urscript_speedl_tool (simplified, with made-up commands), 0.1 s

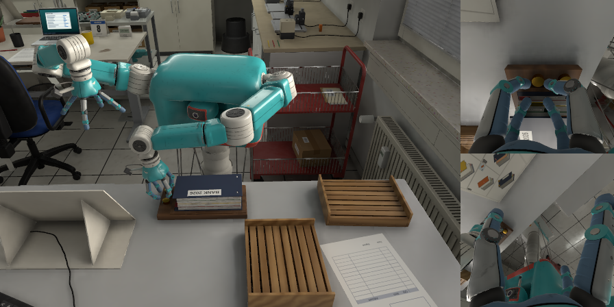R -451 521 976, 2 100 1, 0 -1 100, 126, tips 0 -72 124, 96 0 109, 0 72 124, -96 0 109. L -244 767 875, 17 99 -1, -70 12 71, 33, tips 0 24 123, 23 0 123, 0 -23 123, -23 0 123. Base. Camera 1583, -1 57 82, 100 2 0

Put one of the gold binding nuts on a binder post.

right: speedl(in_tool([0.000, 0.000, 0.000, 0.00, 0.00, 0.00]), a=5)
right: rq_move(0)
right: set_thumb([0.000, 0.000, 0.000])
right: set_index([0.000, 0.000, 0.000])
right: set_middle([0.000, 0.000, 0.000])
right: set_ring([0.000, 0.000, 0.000])
left: speedl(in_tool([-0.001, 0.007, 0.048, -0.03, 0.02, 0.00]), a=5)
left: rq_move(188)
left: set_thumb([0.000, 0.000, 0.000])
left: set_index([0.000, 0.000, 0.000])
left: set_middle([0.000, 0.000, 0.000])
left: set_ring([0.000, 0.000, 0.000])
set_base([0.000, 0.000, 0.00])
